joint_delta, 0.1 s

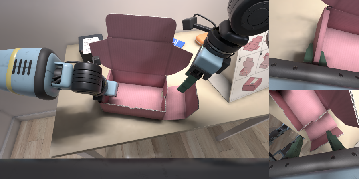R joints 121 49 -84 120 100 -83 13, 436 -156 964, 1 23 -97, 85 -52 -12, 68. L joints 115 34 -105 119 54 -73 84, 486 107 822, 40 -6 -91, -15 -99 0, 9. Torso joints 384. Base. Head 0 56. Camera 191 -1 1275, 56 0 -83, 0 -100 0

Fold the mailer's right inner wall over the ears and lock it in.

R487589522525532553584500 L483499487489470516504499 T499 B500500500 E501500
